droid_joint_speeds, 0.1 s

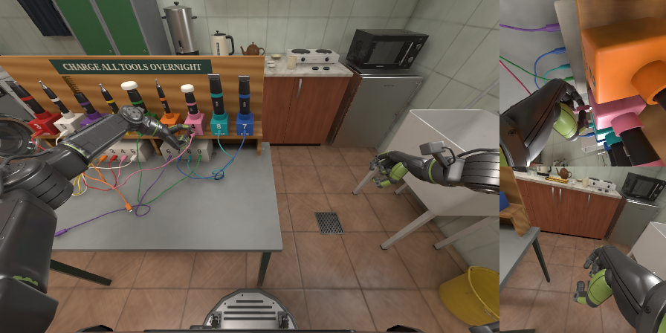R joints -9 127 -23 119 50 0 103, 438 -373 167, 16 43 -89, 96 -26 4, 16, tips 17 25 107, 17 69 108, 7 43 74, -10 40 66, -21 39 59. L joints 80 41 -81 52 125 -62 119, 675 226 156, 48 -87 -11, 11 -6 99, 0, tips 15 -35 106, 18 -56 110, 7 -45 63, -10 -42 56, -22 -42 51. Torso joints 386. Base. Head 0 46. Camera 101 -1 556, 70 0 -72, 0 -100 0

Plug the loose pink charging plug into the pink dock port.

[0.00, 0.00, 0.00, 0.00, 0.00, 0.00, 0.00, 0.83, 0.000, 0.000, 0.000, 0.000, 0.000, 0.000, 0.000, 0.000, 0.000, 0.000, 0.000, 0.000, 0.000, 0.000, 0.000, 0.00, 0.00, 0.00, 0.01, 0.00, 0.01, 0.01, 1.00, 0.000, 0.000, 0.000, 0.000, 0.000, 0.000, 0.000, 0.000, 0.000, 0.000, 0.000, 0.000, 0.000, 0.000, 0.000, 0.000, 0.000, 0.000, 0.00, 0.00, 0.00]
